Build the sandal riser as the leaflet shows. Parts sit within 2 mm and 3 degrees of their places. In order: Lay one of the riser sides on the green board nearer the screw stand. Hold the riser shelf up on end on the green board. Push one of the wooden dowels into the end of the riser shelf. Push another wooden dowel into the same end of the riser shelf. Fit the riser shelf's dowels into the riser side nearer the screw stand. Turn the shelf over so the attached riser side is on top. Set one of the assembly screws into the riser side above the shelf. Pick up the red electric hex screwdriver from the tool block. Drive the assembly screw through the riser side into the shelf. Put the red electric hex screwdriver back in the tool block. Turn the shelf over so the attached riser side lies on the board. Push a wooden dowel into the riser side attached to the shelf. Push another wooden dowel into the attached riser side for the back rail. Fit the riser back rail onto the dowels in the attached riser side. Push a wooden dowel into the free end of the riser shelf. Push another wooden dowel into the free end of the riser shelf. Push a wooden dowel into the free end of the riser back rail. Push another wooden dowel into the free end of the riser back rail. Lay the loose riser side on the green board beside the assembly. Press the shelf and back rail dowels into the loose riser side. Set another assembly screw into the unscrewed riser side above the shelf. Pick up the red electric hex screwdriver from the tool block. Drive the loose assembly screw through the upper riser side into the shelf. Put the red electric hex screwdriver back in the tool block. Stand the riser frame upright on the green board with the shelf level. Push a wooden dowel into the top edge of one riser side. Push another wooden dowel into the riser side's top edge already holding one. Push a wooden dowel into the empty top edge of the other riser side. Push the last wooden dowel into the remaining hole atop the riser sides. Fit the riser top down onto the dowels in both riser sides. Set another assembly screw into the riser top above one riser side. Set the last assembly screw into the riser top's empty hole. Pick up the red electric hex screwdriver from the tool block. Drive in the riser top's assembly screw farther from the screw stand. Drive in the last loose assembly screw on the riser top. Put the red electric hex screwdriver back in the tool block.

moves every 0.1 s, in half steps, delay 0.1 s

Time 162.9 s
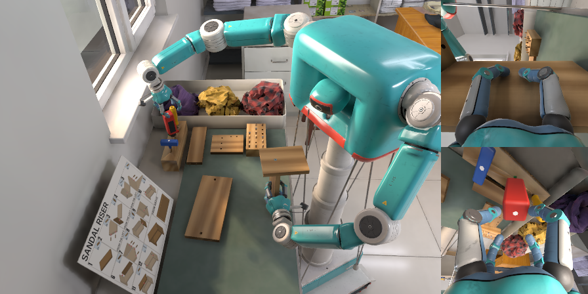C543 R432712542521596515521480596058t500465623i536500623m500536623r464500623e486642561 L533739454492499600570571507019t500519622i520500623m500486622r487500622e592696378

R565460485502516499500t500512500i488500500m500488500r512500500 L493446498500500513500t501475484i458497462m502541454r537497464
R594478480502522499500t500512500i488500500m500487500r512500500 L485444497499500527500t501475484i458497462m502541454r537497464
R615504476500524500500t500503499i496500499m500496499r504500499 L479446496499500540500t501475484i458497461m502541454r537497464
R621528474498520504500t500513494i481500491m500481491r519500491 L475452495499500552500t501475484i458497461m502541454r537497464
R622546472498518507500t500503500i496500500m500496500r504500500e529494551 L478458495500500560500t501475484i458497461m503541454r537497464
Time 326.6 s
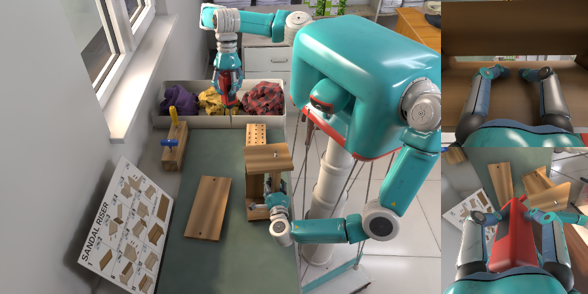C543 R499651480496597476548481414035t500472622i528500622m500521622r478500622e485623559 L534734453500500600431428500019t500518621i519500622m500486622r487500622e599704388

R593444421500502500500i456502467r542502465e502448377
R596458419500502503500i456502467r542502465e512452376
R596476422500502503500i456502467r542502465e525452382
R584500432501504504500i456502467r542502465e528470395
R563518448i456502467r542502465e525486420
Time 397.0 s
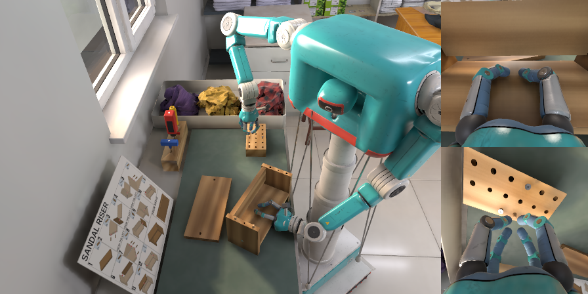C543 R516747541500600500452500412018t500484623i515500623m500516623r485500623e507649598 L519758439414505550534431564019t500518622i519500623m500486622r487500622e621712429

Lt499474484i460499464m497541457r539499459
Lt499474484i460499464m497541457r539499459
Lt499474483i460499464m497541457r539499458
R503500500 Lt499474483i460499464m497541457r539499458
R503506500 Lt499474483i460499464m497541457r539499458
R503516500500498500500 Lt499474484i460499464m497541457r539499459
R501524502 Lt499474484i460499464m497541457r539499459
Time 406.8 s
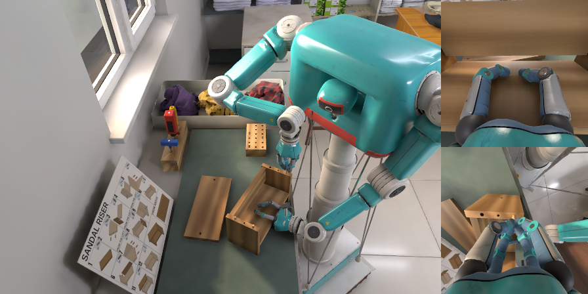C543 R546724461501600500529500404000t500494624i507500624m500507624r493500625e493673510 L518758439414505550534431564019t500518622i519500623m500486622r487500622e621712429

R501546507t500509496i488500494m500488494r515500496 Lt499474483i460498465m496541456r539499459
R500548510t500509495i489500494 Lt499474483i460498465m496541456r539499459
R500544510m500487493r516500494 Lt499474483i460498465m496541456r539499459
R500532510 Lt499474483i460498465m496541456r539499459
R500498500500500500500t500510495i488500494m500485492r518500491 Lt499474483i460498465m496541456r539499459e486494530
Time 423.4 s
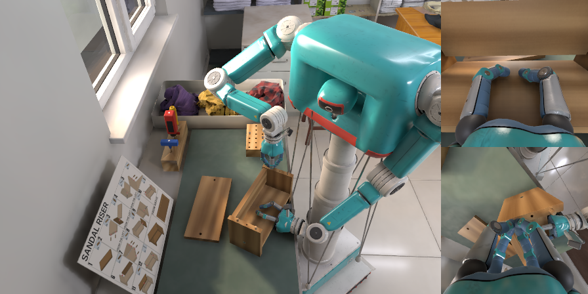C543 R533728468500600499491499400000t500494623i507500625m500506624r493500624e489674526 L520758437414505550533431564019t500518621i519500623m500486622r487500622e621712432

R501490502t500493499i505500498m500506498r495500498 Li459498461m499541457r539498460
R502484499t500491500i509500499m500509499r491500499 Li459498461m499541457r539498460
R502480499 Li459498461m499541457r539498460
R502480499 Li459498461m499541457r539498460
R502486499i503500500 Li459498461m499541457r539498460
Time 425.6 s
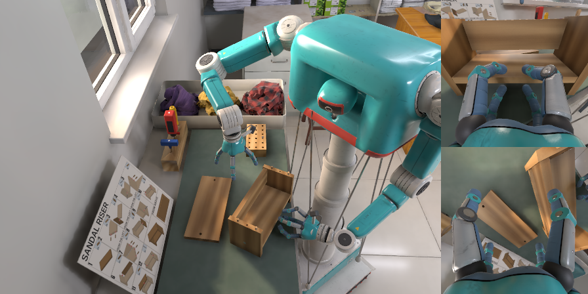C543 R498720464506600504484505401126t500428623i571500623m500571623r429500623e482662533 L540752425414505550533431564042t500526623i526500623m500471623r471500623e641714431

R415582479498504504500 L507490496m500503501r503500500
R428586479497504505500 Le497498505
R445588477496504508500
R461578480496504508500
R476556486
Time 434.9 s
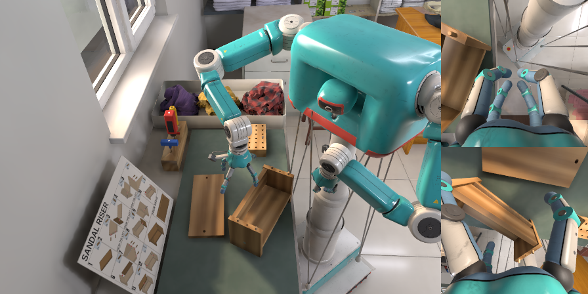C543 R503719447499600499556501583126t500402606i566500623m500598606r434500623e481650516 L573725439503594534576476560017t500516623i516500623m500485623r484500623e628703384

R507498496
hold
hold
R501498502
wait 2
R501500502 L503498503
hold
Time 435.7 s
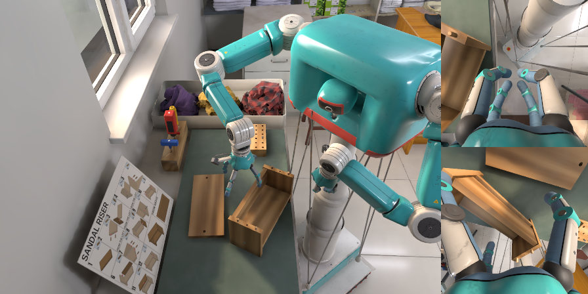C543 R505719446499600500552500586126t500402606i566500623m500598606r434500623e482650513 L573725439503594534576476560017t500516623i516500623m500485623r484500623e628703384

hold
hold
R494498505500510500500
R483500511499522498500
R470502517499538498500
R460504520499552498500e493502529
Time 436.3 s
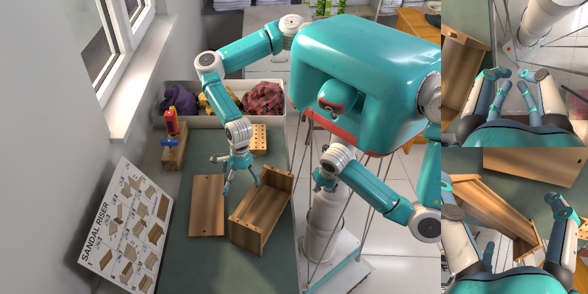C543 R503720447500600500558500581126t500402606i566500623m500598606r434500623e482651515 L573725439503594534576476560017t500516623i516500623m500485623r484500623e628703384

R454506522499562498500e493500532
R454508522499564498500
R455510521500566497500
R457510520500566497500
R458510519500566497500
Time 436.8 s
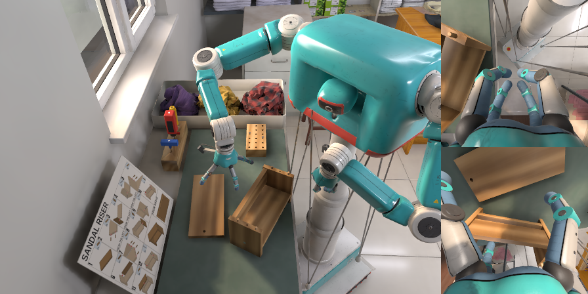C543 R491722453502600499592499538126t500402606i566500623m500598606r434500623e480652523 L573725439503594534576476560017t500516623i516500623m500485623r484500623e628703384

R461512516500566497500
R465516513502566499500
R468518511502566499500
R472520510502566499500
R472524510503566500500
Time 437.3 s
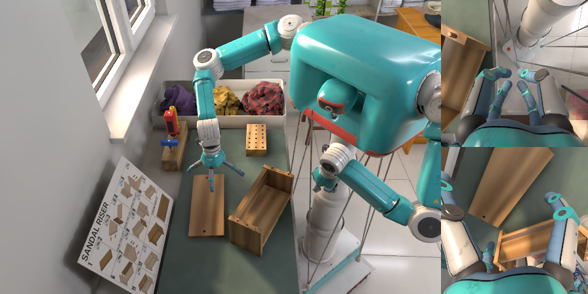C543 R481727457503600498597497477126t500402606i566500623m500598606r434500623e480656528 L573725439503594534576476560017t500516623i516500623m500485623r484500623e628703384

R474528506503566500500
R478530505503566500500
R480534504501566502500e506518492
R483538501501566502500
R486542499501564502500
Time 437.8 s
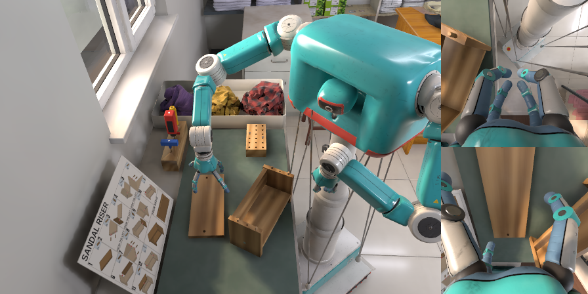C543 R474735458502600498566497425126t500402606i566500623m500598606r434500623e482661528 L573725439503594534576476560017t500516623i516500623m500485623r484500623e628703384

R489548499503564503500
R492550496503564503500
R495548494501558502500
R497538497501544502500
R499526498501528502500
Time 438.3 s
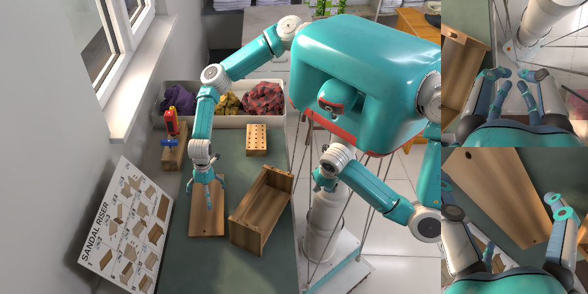C543 R470748457501600499513499401126t500402606i566500623m500598606r434500623e487669524 L573725439503594534576476560017t500516623i516500623m500485623r484500623e628703384

R500512500500514503500
hold
R501496502500500500500
hold
R502496499
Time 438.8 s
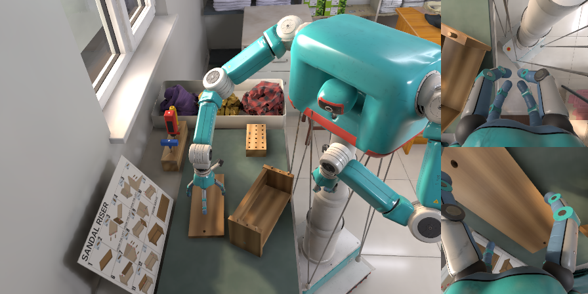C543 R470752457499600500499500400126t500402606i566500623m500598606r434500623e488672522 L573725439503594534576476560017t500516623i516500623m500485623r484500623e628703384

Ri504500501r495500500
Ri510500497r489500497
Ri511500497r489500497
Ri512500496r489500496
Ri509500497r492500497
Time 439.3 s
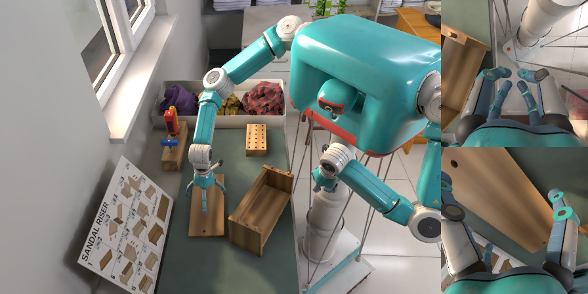C543 R470752457500600500500500400126t500402606i573500622m500598606r425500621e488672522 L573725439503594534576476560017t500516623i516500623m500485623r484500623e628703384

Ri506500497r495500497
hold
Ri501500499r499500499
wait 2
R501506502
R500514500
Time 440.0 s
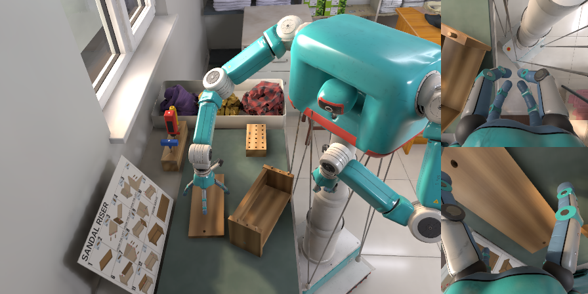C543 R470752457500600500500500400126t500402605i583500618m500598606r417500618e488672522 L573725439503594534576476560017t500516623i516500623m500485623r484500623e628703384

R502526499
R502534499
R503540500
R501538502
R501532502
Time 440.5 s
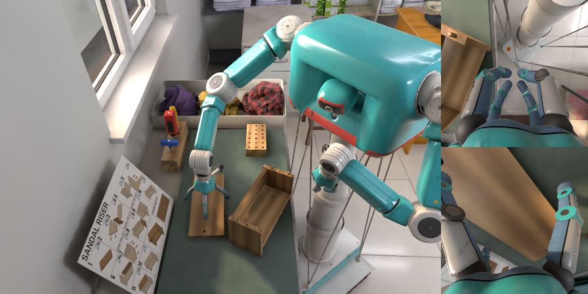C543 R470760456500600500500500400126t500402605i583500618m500598606r417500618e492676519 L573725439503594534576476560017t500516623i516500623m500485623r484500623e628703384

R501524502
R500514500
R500508500
hold
hold
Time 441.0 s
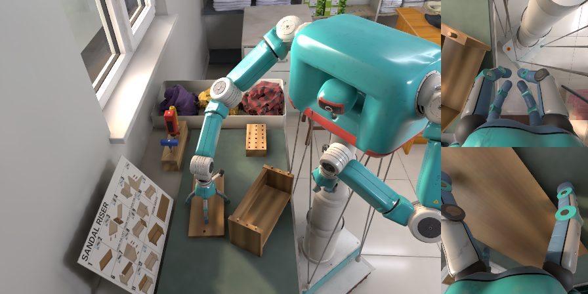C543 R470767456500600500500500400126t500402605i583500618m500598606r417500618e495679516 L573725439503594534576476560017t500516623i516500623m500485623r484500623e628703384

hold
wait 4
Ri489500505r512500506
Ri490500504r512500505
Ri490500504
Ri492500502r507500502
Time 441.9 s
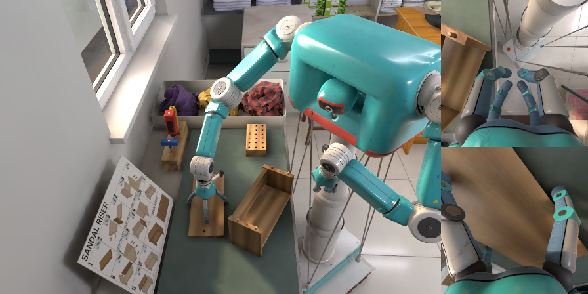C543 R470767456500600500500500400126t500402605i575500622m500598606r426500622e495679516 L573725439503594534576476560017t500516623i516500623m500485623r484500623e628703384

Ri492500501r506500501
Ri494500501r506500501
Ri492500501r506500501
Ri488500502r508500501
Ri486500503r510500502
Ri483500503r512500502
R500494500i480500504r516500503
Rr519500504
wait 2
Ri497500502r505500502
R502494499i494500502r507500503
Ri491500503r511500504
Ri487500504r514500504
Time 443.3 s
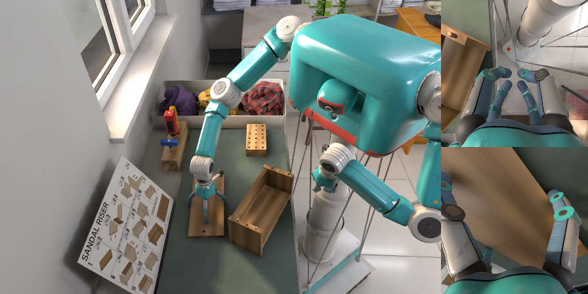C543 R470767456500600500500500400126t500402606i570500622m500598606r430500623e495679515 L573725439503594534576476560017t500516623i516500623m500485623r484500623e628703384

Ri484500504r518500504
Ri482500504
R501492502
R500486503
R498476501
R497464500
R497460500
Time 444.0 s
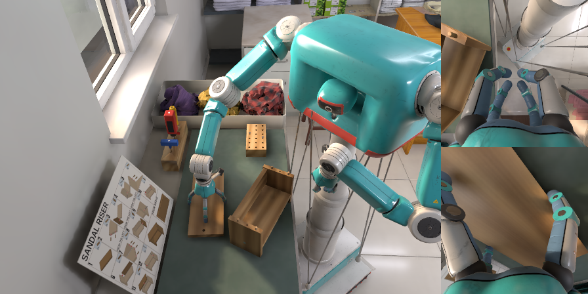C543 R470764456500600500500500400126t500402606i569500623m500598606r431500623e494678517 L573725439503594534576476560017t500516623i516500623m500485623r484500623e628703384

R496466501
R500478500
hold
hold
R501494502
hold
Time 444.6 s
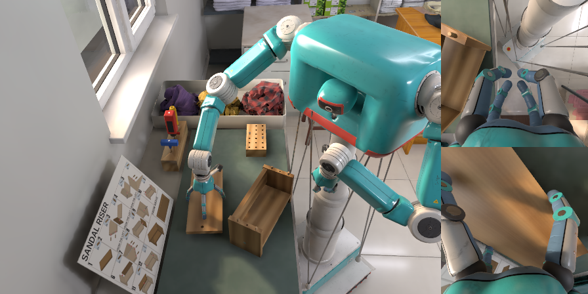C543 R469759456500600500500500400126t500402606i569500623m500598606r431500623e491675519 L573725439503594534576476560017t500516623i516500623m500485623r484500623e628703384

R501488502
R500476500e490486503
R499454498e482474510
R497432500e477468519
R496416501e474464522
R497410503e474458522
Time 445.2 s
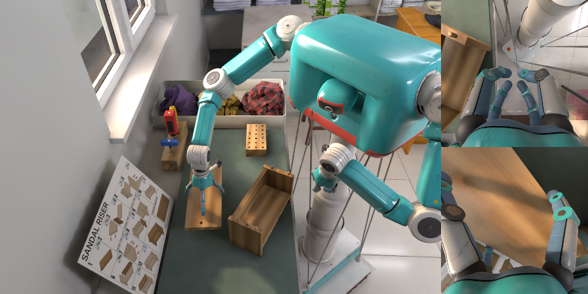C543 R469751456500600500500500400126t500402606i569500623m500598606r431500623e488671521 L573725439503594534576476560017t500516623i516500623m500485623r484500623e628703384

R500408500499496498500e476456517
R504412499499488498500e479458515
R512418496500478500500e483462511
R521426494500468500500e487464506
R526434491500460500500e490468503
